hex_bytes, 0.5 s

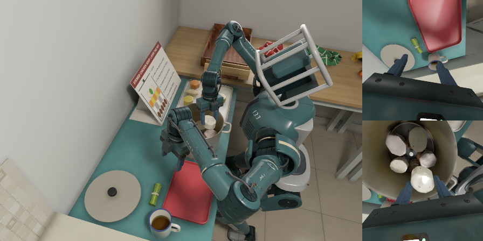R 151 795 756, 7 98 -16, 91 0 41, 54. L -14 748 503, -13 98 -12, 63 -1 -77, 74. Base. Camera 985, 2 73 69, 100 -3 0

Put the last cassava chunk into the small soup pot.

7756C3C8A8037FB8448D0800800800800800800541800800800
